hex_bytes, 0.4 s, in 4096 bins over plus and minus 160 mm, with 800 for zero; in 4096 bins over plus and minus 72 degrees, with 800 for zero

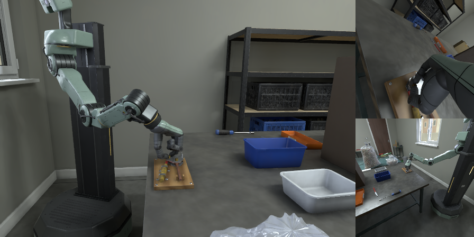R -25 329 776, 12 99 -8, 77 -4 64, 1, tips 22 41 129, 25 69 130, 8 54 76, -13 52 68. Base. Camera 361, 0 22 98, 100 -1 0

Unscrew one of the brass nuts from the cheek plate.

7F87E57FE8037F6B74F378027D78028008238008007FD80F8007F980D800800800
